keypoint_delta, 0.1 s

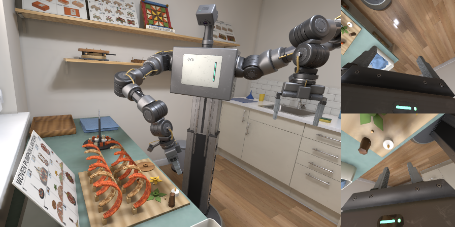R 68 463 792, 42 91 4, -9 0 100, 49. L 439 157 640, 0 100 0, 91 0 -41, 110. Base. Camera 598, 2 25 97, 100 -7 0

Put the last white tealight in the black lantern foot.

R492544483499500500499500500 L500500500 B500500500
